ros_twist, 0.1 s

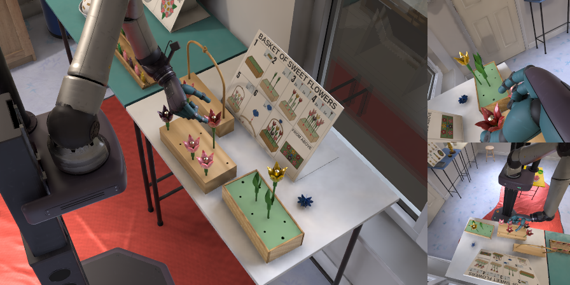R 445 123 1044, 72 -41 -56, -49 -87 1, 44, tips 15 6 124, 15 87 125, 7 43 74, -10 40 66, -21 39 59. Base. Camera 10 -904 2284, 26 57 -78, 91 -41 0

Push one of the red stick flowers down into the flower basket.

twist: {linear: {x: 0.000, y: 0.000, z: 0.000}, angular: {x: 0.00, y: 0.00, z: 0.00}}
gripper: {position: 0.044}
thumb: {thumb_x: 0.000, thumb_y: 0.000, thumb_z: 0.000}
index: {index_x: 0.000, index_y: 0.000, index_z: 0.000}
middle: {middle_x: 0.000, middle_y: 0.000, middle_z: 0.000}
ring: {ring_x: 0.000, ring_y: 0.000, ring_z: 0.000}
little: {little_x: 0.000, little_y: 0.000, little_z: 0.000}
cmd_vel: {linear: {x: 0.000, y: 0.000}, angular: {z: 0.00}}
